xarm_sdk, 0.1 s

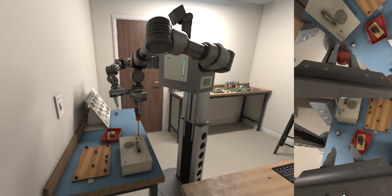R 424 -249 213, -4 57 -82, 100 7 0, 44. L 412 -6 236, 0 -1 -100, 18 -98 0, 29. Base. Camera 762 637 518, -52 -81 -27, -84 54 0
right.set_servo_cartesian([424.0, -249.5, 213.5, -180.0, -34.5, 94.0])
right.set_gripper_position(342)
left.set_servo_cartesian([411.8, -5.9, 236.0, 179.8, 0.3, 10.3])
left.set_gripper_position(223)
base.move(0.0, 0.0, 0.0)

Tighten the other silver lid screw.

right.set_servo_cartesian([423.7, -249.5, 213.3, -180.0, -34.5, 94.0])
left.set_servo_cartesian([412.4, -5.7, 236.0, 179.8, 0.3, 43.5])
left.set_gripper_position(8)
